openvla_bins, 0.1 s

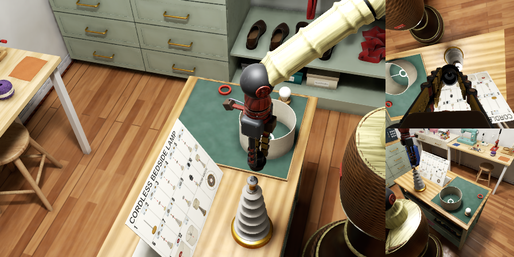R 178 73 1256, 10 66 75, -48 69 -54, 36. Base. Camera 1383, -9 -66 -75

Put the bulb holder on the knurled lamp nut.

124 135 126 128 128 128 34 128 128 128
